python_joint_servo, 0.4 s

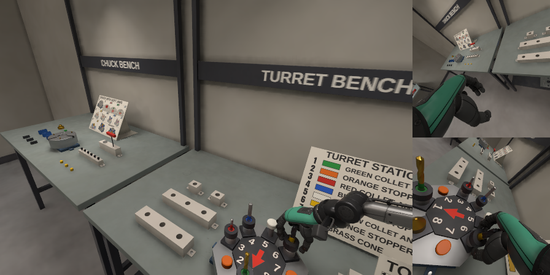R joints 85 76 -106 101 85 -32 -2, 480 -326 119, -2 -2 -100, 88 48 -2, 43, tips 15 17 124, 24 76 126, 6 75 125, -10 41 66, -22 39 59. L joints 41 84 -17 110 78 -80 22, 455 406 382, -2 2 -100, -100 -1 1, 43, tips 15 -17 125, 24 -76 125, 6 -76 125, -10 -41 66, -22 -39 59. Torso joints 359. Base. Head -8 22. Camera 105 -14 632, 91 -14 -40, -15 -99 0
right.servo_j([1.481, 1.323, -1.855, 1.769, 1.477, -0.564, -0.042])
right.gripper.move(0.043)
right.move_thumb(0.015, 0.017, 0.124)
right.move_index(0.024, 0.076, 0.126)
right.move_middle(0.006, 0.075, 0.125)
right.move_ring(-0.010, 0.041, 0.066)
right.move_little(-0.022, 0.039, 0.059)
left.servo_j([0.724, 1.465, -0.302, 1.921, 1.367, -1.394, 0.388])
left.gripper.move(0.043)
left.move_thumb(0.015, -0.017, 0.125)
left.move_index(0.024, -0.076, 0.125)
left.move_middle(0.006, -0.076, 0.125)
left.move_ring(-0.010, -0.041, 0.066)
left.move_little(-0.022, -0.039, 0.059)
torso.move(0.359)
base.move(0.000, 0.000, 0.000)
head.move(-0.148, 0.384)

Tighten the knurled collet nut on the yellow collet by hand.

right.servo_j([1.425, 1.195, -1.768, 1.482, 2.133, -0.846, -1.123])
right.gripper.move(0.044)
right.move_ring(-0.010, 0.040, 0.066)
right.move_little(-0.021, 0.039, 0.059)
left.servo_j([0.721, 1.466, -0.303, 1.921, 1.367, -1.391, 0.388])
left.move_little(-0.021, -0.039, 0.059)
